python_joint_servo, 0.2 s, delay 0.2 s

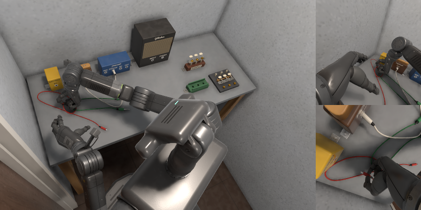R joints 53 6 -35 63 42 -96 151, 592 -46 853, 34 69 -64, -37 -53 -76, 0, tips 18 35 106, 19 55 108, 7 45 62, -10 43 56, -22 42 51. L joints 5 6 -33 134 -15 -68 73, 424 15 976, 48 -63 -60, -87 -44 -23, 96, tips 15 12 123, 21 -106 124, 4 -106 125, -13 -107 122, -28 -104 102. Torso joints 310. Base. Camera 13 231 1854, 20 -50 -85, -79 -59 16
right.servo_j([0.927, 0.113, -0.610, 1.100, 0.733, -1.671, 2.628])
right.gripper.move(0.000)
right.move_thumb(0.018, 0.035, 0.106)
right.move_index(0.019, 0.055, 0.108)
right.move_middle(0.007, 0.045, 0.062)
right.move_ring(-0.010, 0.043, 0.056)
right.move_little(-0.022, 0.042, 0.051)
left.servo_j([0.087, 0.103, -0.573, 2.346, -0.270, -1.179, 1.278])
left.gripper.move(0.096)
left.move_thumb(0.015, 0.012, 0.123)
left.move_index(0.021, -0.106, 0.124)
left.move_middle(0.004, -0.106, 0.125)
left.move_ring(-0.013, -0.107, 0.122)
left.move_little(-0.028, -0.104, 0.102)
torso.move(0.310)
base.move(0.000, 0.000, 0.000)

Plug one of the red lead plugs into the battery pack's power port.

right.servo_j([0.915, 0.113, -0.599, 1.120, 0.758, -1.695, 2.618])
right.move_thumb(0.017, 0.042, 0.102)
right.move_index(0.020, 0.048, 0.104)
right.move_ring(-0.011, 0.043, 0.055)
right.move_little(-0.021, 0.041, 0.051)
